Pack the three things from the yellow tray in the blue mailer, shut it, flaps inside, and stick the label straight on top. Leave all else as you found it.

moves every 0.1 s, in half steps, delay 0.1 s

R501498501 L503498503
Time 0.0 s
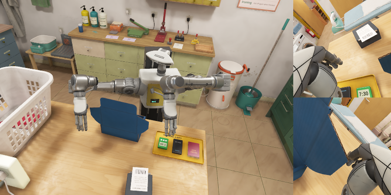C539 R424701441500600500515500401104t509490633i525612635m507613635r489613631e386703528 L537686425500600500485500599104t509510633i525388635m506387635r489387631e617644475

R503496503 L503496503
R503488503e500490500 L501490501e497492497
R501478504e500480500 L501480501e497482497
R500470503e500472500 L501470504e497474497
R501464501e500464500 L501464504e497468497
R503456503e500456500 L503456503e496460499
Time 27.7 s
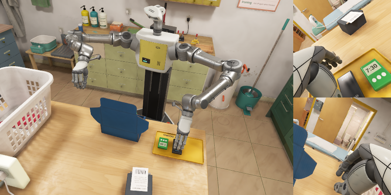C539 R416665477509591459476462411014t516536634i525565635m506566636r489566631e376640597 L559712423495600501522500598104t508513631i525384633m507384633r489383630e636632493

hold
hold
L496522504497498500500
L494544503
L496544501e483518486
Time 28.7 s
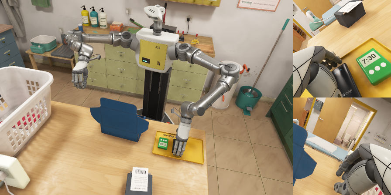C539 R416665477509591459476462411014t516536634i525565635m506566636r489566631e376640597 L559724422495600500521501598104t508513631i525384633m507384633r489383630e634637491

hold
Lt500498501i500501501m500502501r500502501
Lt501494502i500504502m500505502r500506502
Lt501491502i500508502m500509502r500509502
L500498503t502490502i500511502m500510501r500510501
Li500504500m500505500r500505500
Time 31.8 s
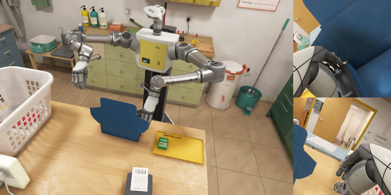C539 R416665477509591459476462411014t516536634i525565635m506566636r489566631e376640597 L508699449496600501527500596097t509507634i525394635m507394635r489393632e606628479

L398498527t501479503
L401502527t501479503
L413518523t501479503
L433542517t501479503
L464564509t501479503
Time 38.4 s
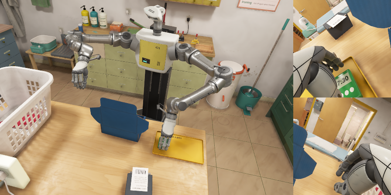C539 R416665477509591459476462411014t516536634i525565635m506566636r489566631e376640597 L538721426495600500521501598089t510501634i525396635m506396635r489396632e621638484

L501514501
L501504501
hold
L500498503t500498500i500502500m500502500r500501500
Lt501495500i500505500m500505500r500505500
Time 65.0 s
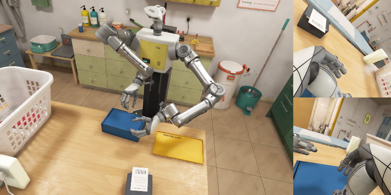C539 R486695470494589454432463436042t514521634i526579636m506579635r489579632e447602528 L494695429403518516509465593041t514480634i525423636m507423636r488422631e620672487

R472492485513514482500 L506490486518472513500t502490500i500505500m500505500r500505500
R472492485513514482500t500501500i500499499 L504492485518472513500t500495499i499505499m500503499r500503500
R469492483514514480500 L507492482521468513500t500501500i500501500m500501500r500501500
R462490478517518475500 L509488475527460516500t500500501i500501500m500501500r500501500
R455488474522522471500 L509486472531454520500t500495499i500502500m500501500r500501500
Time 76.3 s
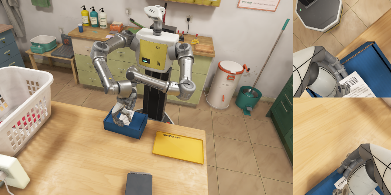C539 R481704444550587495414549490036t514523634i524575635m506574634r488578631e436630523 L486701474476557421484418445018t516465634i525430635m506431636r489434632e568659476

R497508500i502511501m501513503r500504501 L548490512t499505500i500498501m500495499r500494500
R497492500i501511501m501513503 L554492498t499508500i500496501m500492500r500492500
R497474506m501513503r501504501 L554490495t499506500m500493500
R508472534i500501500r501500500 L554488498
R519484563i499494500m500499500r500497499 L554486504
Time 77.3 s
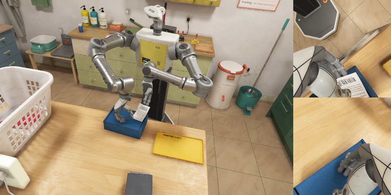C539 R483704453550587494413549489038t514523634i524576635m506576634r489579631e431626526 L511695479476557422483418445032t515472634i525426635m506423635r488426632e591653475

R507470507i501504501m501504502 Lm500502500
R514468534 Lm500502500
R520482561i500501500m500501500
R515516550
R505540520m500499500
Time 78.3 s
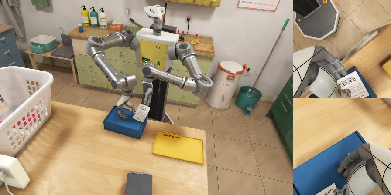C539 R486704461550587494413549489036t514523634i524575635m506574634r489578631e428624528 L511696479476558422483418445030t515472634i525426635m506426635r488426632e591653475

Ri501507501m500508502r500502500
hold
Ri501508501m500509502r500502501
Ri501508501m500509503r500502501 Lm500499500
Ri501508501m500510503 L499500499
Ri501509501m500510503
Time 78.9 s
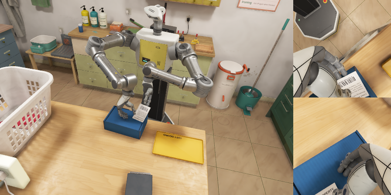C539 R487704461550587495413549489037t514523634i525576635m506576634r489579631e428624528 L511696479476558422483418445030t515472634i525426635m506426635r488426632e591653475

Rm500511503 L500500500
Lm500500501
Ri501509502
R500500503i501509502m500512504
R500478503
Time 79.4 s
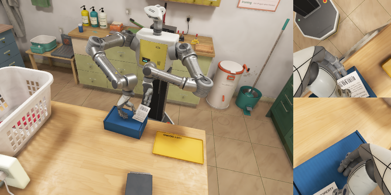C539 R487704461550587495413549489038t514523634i525577635m506577635r489580632e428624528 L511696478476558422483418445031t515472634i525426635m506425636r488426632e592653475

R490456504t499496500i501513500m500515502r500504500 Lm500501499
R476440510t499495500i500505499m500508499
R453436520i499498499m500497498
R429438527m500493498
R413440531i500496500m500493499
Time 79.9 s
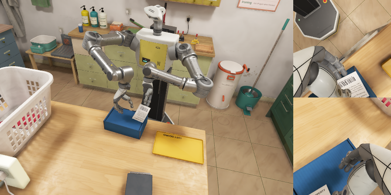C539 R480691464550586495414550489053t513518634i525587636m506589636r489584632e423618532 L511696478476558422483418445030t515472634i525426635m506426635r488426632e591653475

R408440531i500498500
R427454526 Lm500499500
R467478515
hold
hold
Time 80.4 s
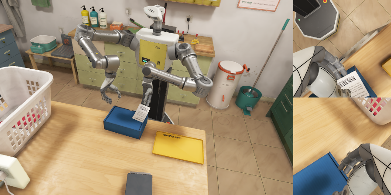C539 R463681469551586495414550489050t513518634i525584636m506584636r489584632e410612544 L511696478477558422483418445030t515472634i525426635m506426635r488426632e592653475

R503500500
hold
R499500501t500501501i500498500m500498500r500498499 L497498503
R496506490t501504501i500495500m500495500r500495499 L490496498
R492512477t501504500i500495500 L480496494
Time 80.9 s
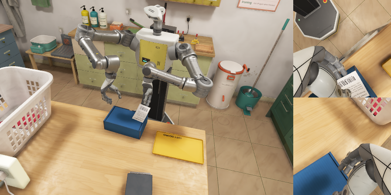C539 R463681469550586495414550489049t513518634i525583636m506583636r489583631e410612544 L510696478476558422483418445031t515472634i525426635m506425635r488426632e591653475

R489516472t500504499i500497499m500498499r500497500 L469496491
R488516473t501512498i500493499m500496499 L458494491
R489516474t500501500i500499500m500499500 L451494489m500501500
R490516476t500505499i500497500m500498500 L445498489
R490516476t499495501i500503501m500501501 L444500488
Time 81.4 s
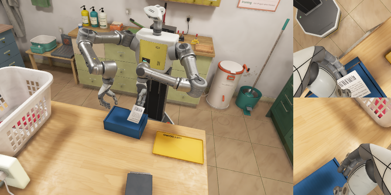C539 R460686461551586495414550489034t515527634i525576635m506577635r489579631e412616540 L500695475477558422483419444030t515472634i525426635m506426635r488426632e583652474

R490514476m500501500 L449504488
R493508484 L456506489
Ri500501500e509500494 L463504494
L475502497
L484502498m500499500
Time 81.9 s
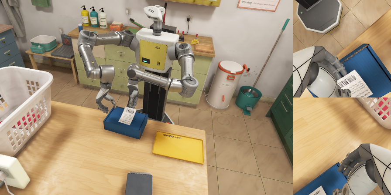C539 R458689456551586495414550489039t514523634i525578636m506578635r489579631e415618538 L487697472477558422483419445030t515472634i525426635m506426635r488426632e571653475

R503498503
R501500501500498500500
L501498501
hold
hold
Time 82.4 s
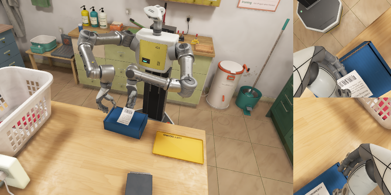C539 R458689456551586496414550489039t514523634i525579636m506578635r489579631e415618538 L486697471477558422483418445031t515472634i525426635m506425635r488426632e569653475

hold
R503496503 L503498503
hold
hold
hold
R535510496500500497500 L500504506500498500500
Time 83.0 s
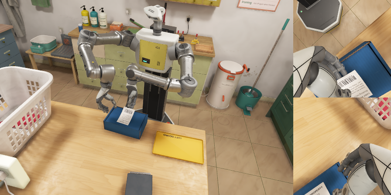C539 R458688456551586495414550489039t514523634i525579636m506578635r489579631e415618538 L486697471476558422483418445031t515472634i525426635m506425635r488426632e569653475

R569524491500500494500 L497512508500494500500m500501500
R584530489502500493500 L498516507500494500500
R584528489500500492500 L498514507500494500500
R577530490500500492500 Lm500500501
R564530494499500493500
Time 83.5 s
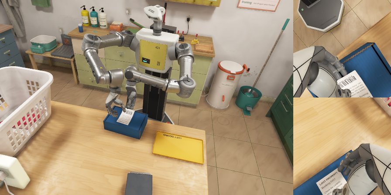C539 R475694454555583496417554489039t514523634i525579636m506579635r489579631e423623531 L485700473480558421486418444030t515472634i525426635m506426635r488426632e567655475

R538530496
R514530500
R503530503 Lm500500499
R500528503
R500518503
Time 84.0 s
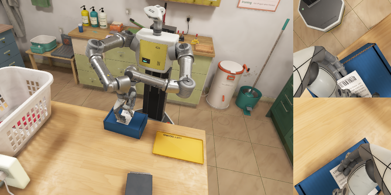C539 R484703452557582496418557489039t514523634i525579636m506577635r489579631e428629527 L485700473480558421486418444030t515472634i525426635m507426636r488426632e567655475

R501514504501500499500m500504501r500502501
R503512503i500503500m500506502r500502501
Ri500504500m500507502r500502501
Ri500505501m500508503r500503501
Ri500505501
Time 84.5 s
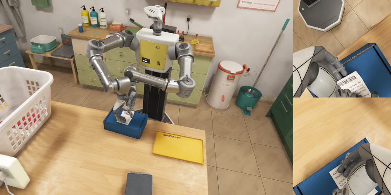C539 R484703452557582496418556489036t514523634i525576635m507574634r489578631e428629527 L485700473480558421486418444030t515472634i525426635m507426635r488426632e567655475

Ri500505501m500509503 L500500500
Ri500506501m500509503r500503500 L499500499
Rm500510503
Ri501506501m500511503
Ri501507501
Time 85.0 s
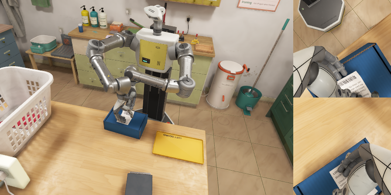C539 R484703452557582496418556489037t514523634i524577635m506575635r489579631e428629527 L485700473480558421486418444030t515472634i525426635m507426635r488426632e567655475

Rm500512503
Ri501507501 L501498504
Rm500513503 L504498510
Ri501508501 L508498520
Rm500514503 L511496528
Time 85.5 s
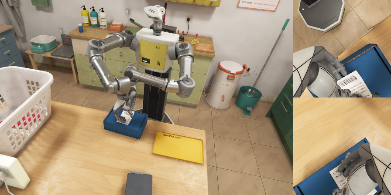C539 R484703452557582496418556489037t514523634i525577635m506576635r489580631e428629527 L486700474480558421486418444030t515472634i525426635m507426635r488426632e567655475

Ri501508501 L511492537
Ri501508501m500515502 L512486541e494490500
Ri501508501 L509488533e496480499
Rm500515503r499500500 L507494516
Ri501508501m500515503
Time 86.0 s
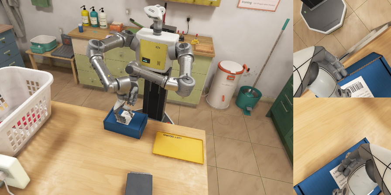C539 R484703452557582496418556489038t514523634i525578635m507577635r489581631e428629527 L488698483480557421486418444030t515472634i525426635m507426635r488426632e566653475

Rm500516503
Rr500499500
Rr501499500
Ri502508501m500517503
L497500500
hold
Rm500518503 L499500501
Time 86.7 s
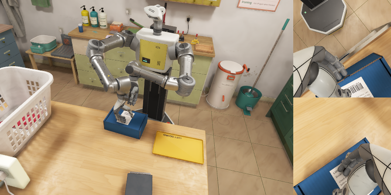C539 R484703452557582496418556489039t514523634i525578635m507577635r489580631e428629527 L488698483480558421486418444030t515472634i525426635m507426635r488426632e566653475

Ri502509501
hold
R500512503 L503498500t500502500i500498500m500498500r500498500
R499494504m500518503 L521494505t499505500i500495500m500495500r500495500
R498476510i501508501 L542492509i500496500e540478492
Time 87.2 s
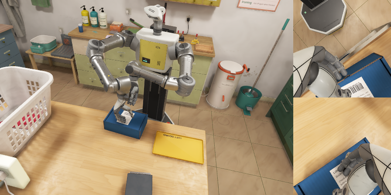C539 R484703452557582496418556489040t514523634i525580635m507579635r489580631e428629527 L489697483480558421486418444032t515473634i525425635m507425635r488425632e566653475

R507476533 L552490511e544464494
R516486557i499495500m500506501 L552486514e545472495
R513514545i499493499m500490499 L552486516
R504538518i499493499m500485498 L552488516
R500534503m500487498 L552490511
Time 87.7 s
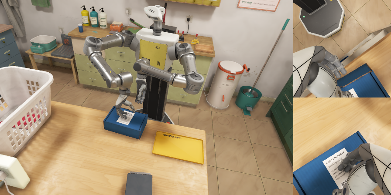C539 R486702461558582496418557489045t514523634i525581636m507586637r489579631e424625530 L503695487480557421486418444040t514477634i525422635m507421635r488421632e577647474

R503516500m500496500 L548492506
R506492500 L530496505
R508472506m500503501 L511498503
R514470531
R517484555
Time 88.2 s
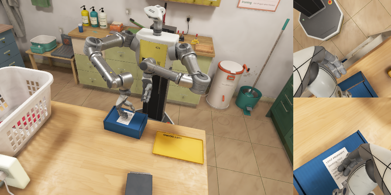C539 R487700461557582496418557489039t514523634i525578635m507577635r489579631e424626530 L511694487480558421486418444040t514477634i525422635m507421635r488421632e585646474

R512514544m500501500
R504538518
R500534503
R500514500
hold
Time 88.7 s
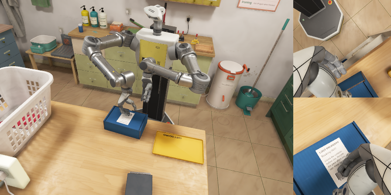C539 R489704468557582496418557489036t514523634i525576635m506574634r489578631e421625531 L511693488480558421486418444040t514477634i525422635m507421635r488421632e585645474

Ri500503501m500506502
Ri500504501m500507502
Rm500508502
R501506501i500505501m500509502
R501486501m500510502e501490501
R500462503i500506501m500510502r500501500e497482506
R487444507t499496500i500506500m500509501r500504500e484476515
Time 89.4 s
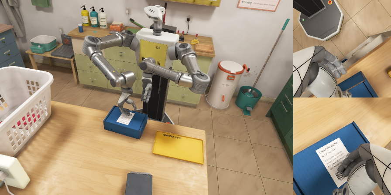C539 R489703468557582496418556489040t514523634i525579636m506579635r489579631e422624531 L511693488480558421486418444040t514477634i525422635m507421635r488421632e585646474

R466436514t499495500i500503500m500502500r500505500e476468524
R439436523i500501499m500499499e457470539
R419440528
R410442531
R415446530
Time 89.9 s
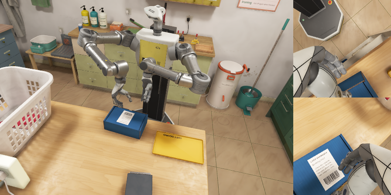C539 R477687472558582496419557489049t513518634i525583635m506584636r489584631e412616541 L511693488480558421486418444040t514477634i525422635m507421635r488421632e585646474

R449466519
R484488507
hold
hold
hold
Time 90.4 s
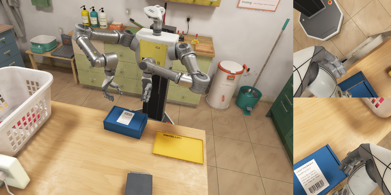C539 R465680476558581496419557489049t513518634i525583635m506584635r489584631e405613549 L511693488480558421486418444040t514477634i525422635m507421635r488421632e585646474

hold
hold
hold
hold
hold
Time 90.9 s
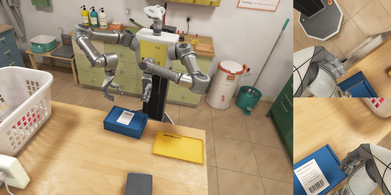C539 R465680476558582496419557489049t513518634i525583635m506584635r489584631e405613549 L511693488480558421486418444040t514477634i525422635m507421635r488421632e585646474

hold
hold
hold
hold
hold
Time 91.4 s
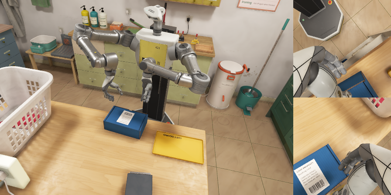C539 R465680476558582496419557489049t513518634i525583635m506584635r489584631e405613549 L511693488480558421486418444040t514477634i525422635m507421635r488421632e585646474

done
